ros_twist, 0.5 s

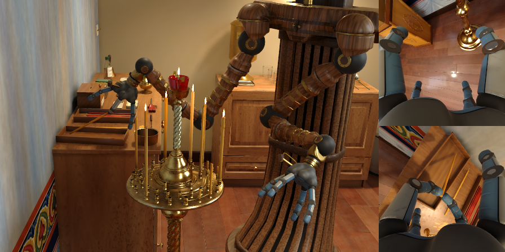R 576 -681 142, 35 -45 -82, -80 -60 0, 3, tips 0 -11 162, 116 0 177, 0 12 162, -115 0 178. L 520 251 -7, 69 -13 -71, -17 -99 2, 195, tips 0 110 179, 110 0 179, 0 -110 179, -110 0 179. Camera 1906 985 852, -71 -62 -34, -67 74 4

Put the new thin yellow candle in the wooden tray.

right_twist: {linear: {x: -0.006, y: 0.007, z: -0.034}, angular: {x: 0.25, y: 0.18, z: 0.00}}
right_gripper: {position: 0.000}
right_thumb: {thumb_x: 0.000, thumb_y: -0.003, thumb_z: 0.001}
right_index: {index_x: 0.000, index_y: 0.000, index_z: 0.000}
right_middle: {middle_x: 0.000, middle_y: 0.000, middle_z: 0.000}
right_ring: {ring_x: 0.000, ring_y: 0.000, ring_z: 0.000}
left_twist: {linear: {x: 0.000, y: 0.000, z: 0.000}, angular: {x: 0.00, y: 0.00, z: 0.00}}
left_gripper: {position: 0.195}
left_thumb: {thumb_x: 0.000, thumb_y: 0.000, thumb_z: 0.000}
left_index: {index_x: 0.000, index_y: 0.000, index_z: 0.000}
left_middle: {middle_x: 0.000, middle_y: 0.000, middle_z: 0.000}
left_ring: {ring_x: 0.000, ring_y: 0.000, ring_z: 0.000}
